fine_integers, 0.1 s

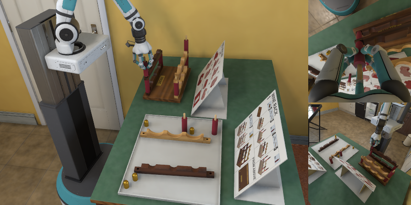R 387 188 221, 9 -1 -100, 91 42 8, 21, tips 0 -18 145, 17 -6 146, 11 15 145, -11 15 146, -18 -6 146. Base. Camera 1048 -1117 1043, -35 72 -60, 92 38 -7
38725,18818,22087,16559,25749,685,2078,0,-1841,14532,1738,-561,14586,1089,1471,14531,-1064,1510,14609,-1763,-583,14560,0,0,0

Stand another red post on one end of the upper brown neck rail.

38741,18907,21442,16565,25743,687,1837,0,946,12547,-2062,738,11189,-1311,-1529,11431,1136,-1890,11309,2037,417,11260,-2,-4,1
